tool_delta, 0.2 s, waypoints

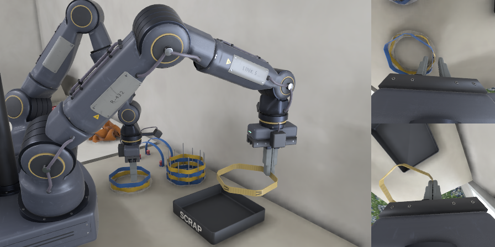R 208 375 773, 0 100 0, 98 0 19, 0. L -181 511 1024, 0 100 0, 14 0 -99, 27. Base. Camera 576, 0 31 95, 100 1 0

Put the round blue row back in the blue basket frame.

R500500500500500500499 L500500507499500501500 B500500500
